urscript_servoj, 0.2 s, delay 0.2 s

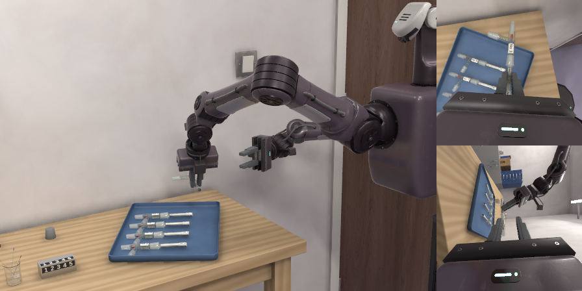R joints 68 -8 -70 44 -44 49 127, 495 293 149, -34 94 0, 0 0 100, 30. L joints 16 122 -32 110 -36 23 -82, 454 487 123, 44 -14 -89, -28 -96 1, 10. Torso joints 640. Camera -916 1176 633, 84 -47 -25, -50 -87 -3
servoj([1.1793, -0.1414, -1.2239, 0.7662, -0.7640, 0.8520, 2.2136]) # right
rq_move(186) # right
servoj([0.2753, 2.1213, -0.5627, 1.9224, -0.6276, 0.4046, -1.4272]) # left
rq_move(233) # left
set_torso([0.640])

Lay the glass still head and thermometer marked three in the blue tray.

servoj([1.1776, -0.1417, -1.2237, 0.7663, -0.7610, 0.8550, 2.2099]) # right
servoj([0.0210, 1.9913, -0.2390, 1.9000, -0.8053, 0.0725, -0.9755]) # left
rq_move(254) # left
